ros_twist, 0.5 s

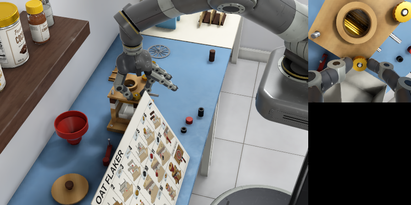R 553 123 170, -1 -1 -100, -78 -63 2, 22, tips 0 -23 176, 30 125 157, 0 22 179, -30 125 157. Base. Camera 89 1090 1098, 28 -68 -67, -93 -38 -1

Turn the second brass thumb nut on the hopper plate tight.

twist: {linear: {x: 0.000, y: 0.000, z: 0.000}, angular: {x: 0.00, y: 0.00, z: 0.00}}
gripper: {position: 0.003}
thumb: {thumb_x: 0.000, thumb_y: 0.041, thumb_z: -0.020}
index: {index_x: 0.000, index_y: -0.029, index_z: 0.024}
middle: {middle_x: 0.000, middle_y: -0.060, middle_z: -0.035}
ring: {ring_x: 0.000, ring_y: -0.026, ring_z: 0.021}
cmd_vel: {linear: {x: 0.000, y: 0.000}, angular: {z: 0.000}}
